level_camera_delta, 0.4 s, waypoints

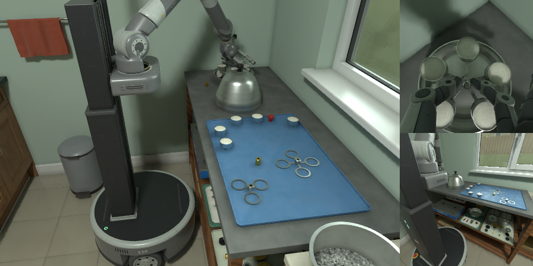R 198 625 1771, 28 87 40, 81 0 -58, 14, tips 0 -21 175, 30 126 156, 0 17 177, -30 126 155. Base. Camera 1508, -1 54 84, 100 2 0

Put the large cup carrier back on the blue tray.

R499377490500500500486t500522491i500500500m500468483r500500500 B500500500
